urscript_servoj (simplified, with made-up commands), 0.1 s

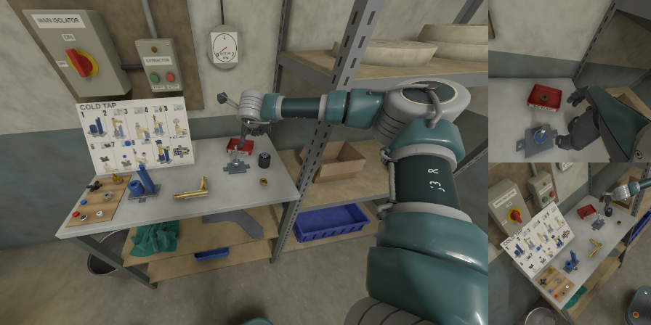R joints 115 45 -117 97 -116 71 -72, 655 -209 163, 22 16 -96, 71 -71 4, 70, tips 15 4 124, 24 89 125, 6 89 125, -10 40 66, -21 39 59. Torso joints 616. Camera 134 -29 525, 71 -23 -67, -31 -95 0
servoj([2.0067, 0.7794, -2.0375, 1.6923, -2.0268, 1.2386, -1.2568])
rq_move(69)
set_thumb([0.015, 0.004, 0.124])
set_index([0.024, 0.089, 0.125])
set_middle([0.006, 0.089, 0.125])
set_ring([-0.010, 0.040, 0.066])
set_little([-0.021, 0.039, 0.059])
set_torso([0.616])

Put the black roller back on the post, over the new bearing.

servoj([1.9885, 0.8378, -2.0344, 1.7375, -2.0973, 1.2424, -1.0833])
rq_move(68)
set_middle([0.006, 0.090, 0.125])
set_little([-0.021, 0.040, 0.059])
